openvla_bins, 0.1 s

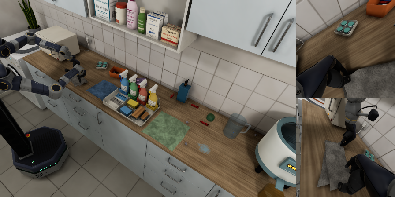R -640 -186 1770, -15 68 72, -14 -74 66, 34, tips 15 13 124, 15 80 125, 6 43 74, -10 40 66, -21 39 60. L -725 -288 1899, -10 90 42, -53 31 -79, 0, tips 15 -37 125, 16 -53 126, 6 -45 63, -10 -43 56, -22 -42 51. Base. Camera 1197, 7 -71 -70

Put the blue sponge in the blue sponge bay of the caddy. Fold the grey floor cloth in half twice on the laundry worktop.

130 126 129 127 140 144 90 128 128 128 128 128 128 128 128 128 128 128 128 128 128 128 128 128 128 128 128 128 1 128 128 128 128 128 128 128 128 128 128 128 128 128 128 128 128 128 128
